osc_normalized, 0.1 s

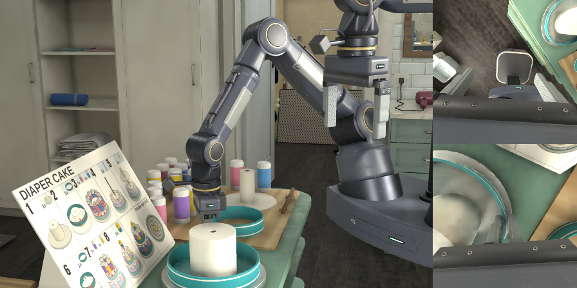R 507 -214 47, 0 0 -100, -34 -94 0, 12. L 416 162 375, 0 0 -100, 0 -100 0, 110. Base. Camera 1102 884 576, -48 -85 -23, -87 50 -2

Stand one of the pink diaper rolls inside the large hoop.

[0.003, 0.000, 0.038, 0.000, 0.000, 0.000, 0.78, 0.000, 0.000, 0.000, 0.000, 0.000, 0.000, -1.00, 0.000, 0.000, 0.000]
